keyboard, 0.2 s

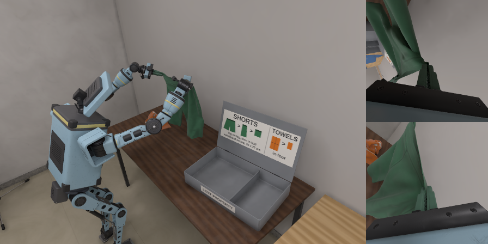R -32 707 1628, 10 34 94, 33 -90 29, 3. L -239 717 1867, 93 36 0, 21 -55 80, 4. Base. Camera 1267, -5 53 85, 100 9 0

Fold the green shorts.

R> d21 f34 w17 i1 e2 l2 x3 L> d20 f34 w19 q2 l1 z2
